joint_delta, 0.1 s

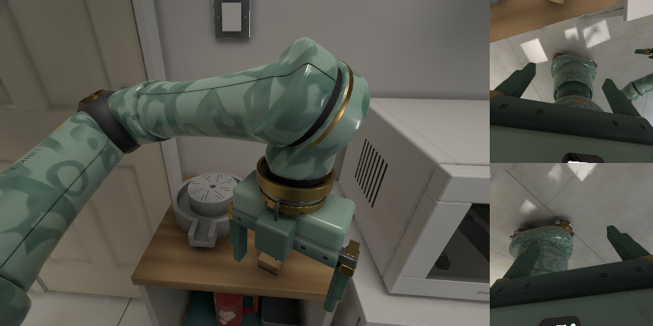R joints 27 -13 21 102 84 164 80, 422 -288 605, -22 0 -97, 0 -100 0, 110. L joints 116 33 -74 125 155 -129 141, 398 107 968, 0 0 -100, 0 -100 0, 110. Torso joints 175. Base. Head 32 30. Camera 220 48 1230, 73 46 -51, 53 -85 0

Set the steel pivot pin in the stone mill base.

R499502498499503500503500 L497506499497494498486500 B500500500
